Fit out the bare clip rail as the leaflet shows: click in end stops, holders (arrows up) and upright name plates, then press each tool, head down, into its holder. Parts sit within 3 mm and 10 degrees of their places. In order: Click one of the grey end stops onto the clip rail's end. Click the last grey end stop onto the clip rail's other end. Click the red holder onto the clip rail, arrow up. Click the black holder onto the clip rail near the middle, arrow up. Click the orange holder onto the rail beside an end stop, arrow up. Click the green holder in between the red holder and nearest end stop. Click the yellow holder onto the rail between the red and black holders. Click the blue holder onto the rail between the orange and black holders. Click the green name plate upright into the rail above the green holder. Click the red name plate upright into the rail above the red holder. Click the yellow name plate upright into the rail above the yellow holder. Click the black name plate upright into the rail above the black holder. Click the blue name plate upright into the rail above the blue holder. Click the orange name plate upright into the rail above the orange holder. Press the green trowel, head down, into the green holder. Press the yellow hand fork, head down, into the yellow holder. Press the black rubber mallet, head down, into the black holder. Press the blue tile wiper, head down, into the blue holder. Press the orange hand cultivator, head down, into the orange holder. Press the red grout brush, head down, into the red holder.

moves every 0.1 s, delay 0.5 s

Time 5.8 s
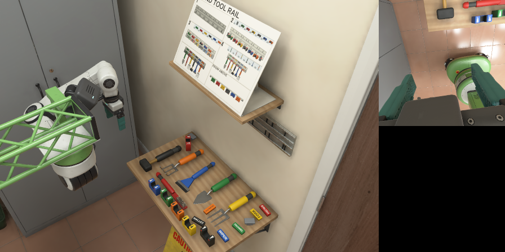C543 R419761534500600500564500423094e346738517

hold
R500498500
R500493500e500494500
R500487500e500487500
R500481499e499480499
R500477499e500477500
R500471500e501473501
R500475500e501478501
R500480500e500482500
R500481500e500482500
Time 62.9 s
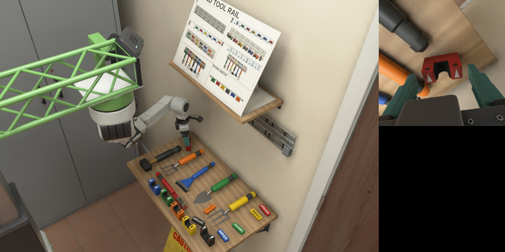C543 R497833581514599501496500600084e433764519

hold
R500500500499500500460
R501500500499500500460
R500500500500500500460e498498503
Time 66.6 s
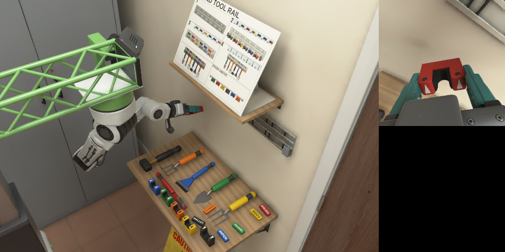C543 R505768564574541553566442452069e396769490

R523477505525502504500
R520488508516501502500
R513496508507500500500
R506499504
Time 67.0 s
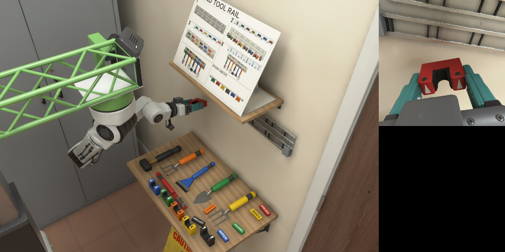C543 R510754560579521558562472426069e391766492

R501499501500500500500
hold
R500500500
R501500500
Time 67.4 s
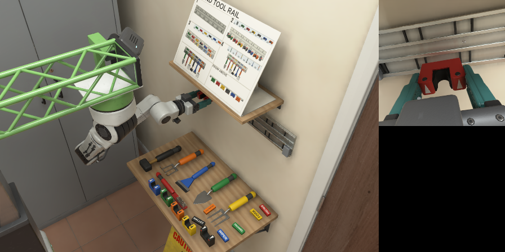C543 R519746563580506560560499420069e398767497

R505501503501500499500
R508501506502500499500
R509501507
R506500505
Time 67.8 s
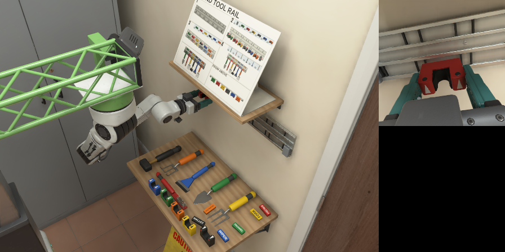C543 R519746563580506560560499420069e398767498

R505501501
R503503498
R503501499498501503500
R502499500496503506500
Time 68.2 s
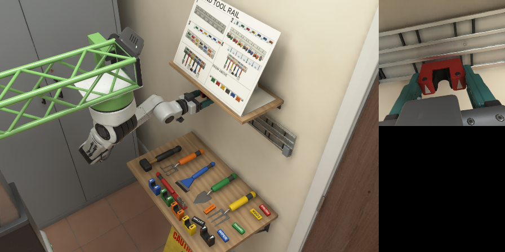C543 R522746565580504560560500420069e400768499

R502498502496503506500
R501499502498502504500
R501499501499501502500
hold
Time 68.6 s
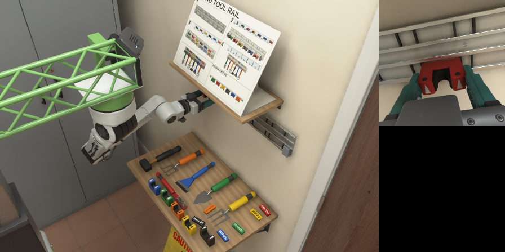C543 R524747565580505560560500420069e403768500

hold
hold
R502500502
R504500503
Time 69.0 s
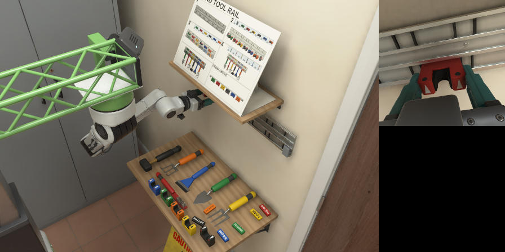C543 R524746566581512557557501418069e401764506

R506500505
R507500505
R507500505
hold
R503501503
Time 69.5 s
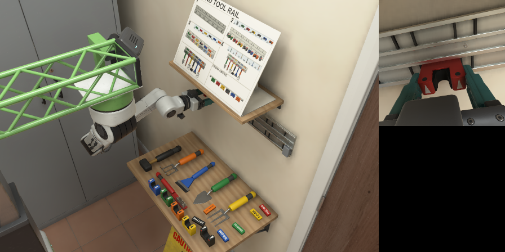C543 R524746566581513557557500418069e401763507

R501500501
R500500500
hold
hold
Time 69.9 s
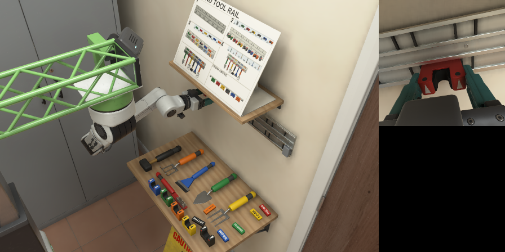C543 R525746566581513557557500418069e402763507

R501501500500500499515
hold
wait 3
R500499500
R498499499
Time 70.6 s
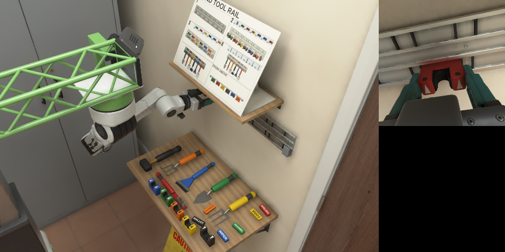C543 R525746566581513557557500418069e402763507

R490499493
R482501485500500501500
R481512473498500504500
R486526464494500508500
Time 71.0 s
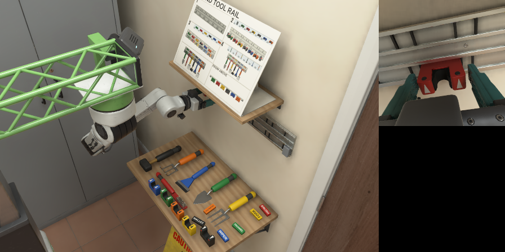C543 R525746566581513557557500418084e402764507

R492534459492500511500
R497537457491501512500
R501537456491501513500
R502537456490500514500
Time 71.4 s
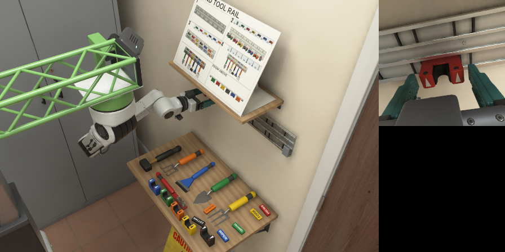C543 R521747563581513557557500418084e398763503

R502537455490500514500
R502536455490500514500
R503535454490500514500
R503534454489500515500e519512493
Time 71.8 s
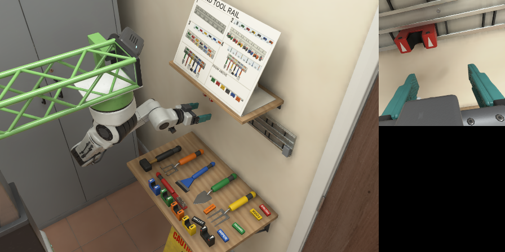C543 R516759547578529555557500418084e393766493

R503533453489500515500e522513493
R503533453489500515500e524514494
R503532452489500515500e526514493
R503530451489500515500e528512499
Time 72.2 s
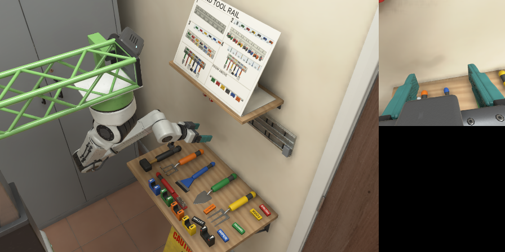C543 R517776526569553549557501418084e398771488

R503528451489500515500e530508509
R503528450489501515500e533507510
R504527450489500514500e534508504
R504526450490500514500e534510494
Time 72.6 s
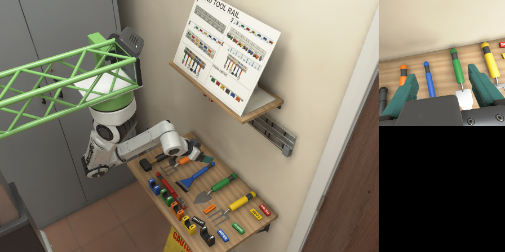C543 R518789509558571541557500418084e404775485

R504524449490500514500e534509490
R503523449490500513500e532509483
R503523449490500513500e530508479
R504523449490500513500e528508476
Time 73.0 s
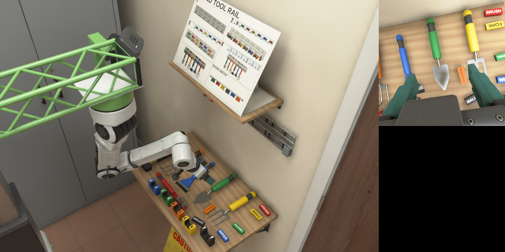C543 R518801489541587528557500418084e417779487

R504525450491501512500
R503526454492500511500
R502524469494500508500
R501520485496500504500
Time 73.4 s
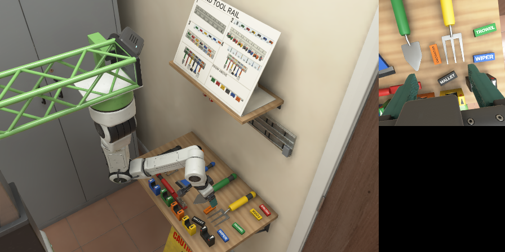C543 R520812467522596516557500418084e431782483

R500511496498500502500
R500504499
hold
hold
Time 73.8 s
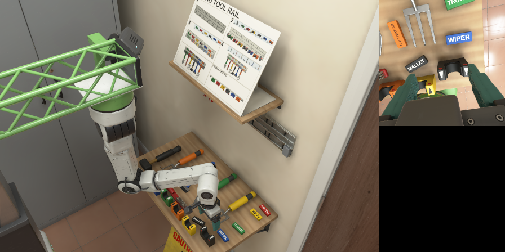C543 R521823447504600504557500418084e441785472

R500499500
hold
R500499500
R500495500497500504500
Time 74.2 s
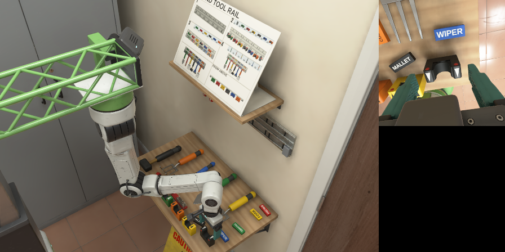C543 R521828443500600500557500418084e443785469

R499493499494500508500
R499498498494501508500
R498504499496501506500
R498504500498500503500
hold
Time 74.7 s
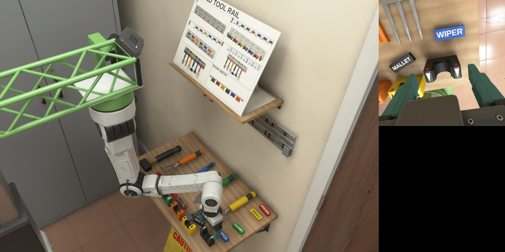C543 R521828443499600500557500418084e443785469

hold
hold
hold
R500500500
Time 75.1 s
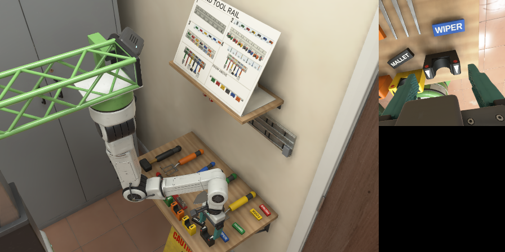C543 R520828442489599493556500417084e446786464

hold
R500500501
hold
R500500500
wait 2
R499507499
R498515498499500500500
R498520498
R498520498
R498515498
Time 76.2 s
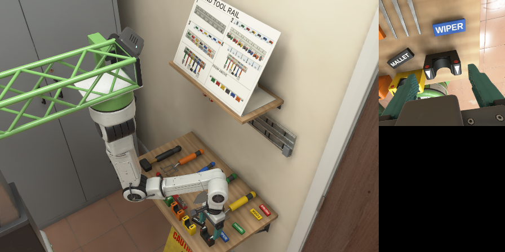C543 R520828443489599492556500417084e446786464

R499510499500500500500
hold
R500501500
hold
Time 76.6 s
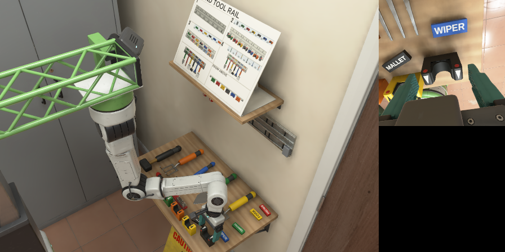C543 R520833442489599492556499417084e445786466

hold
R500500500500500500460
R500500500500500500460
R500500500500500500460
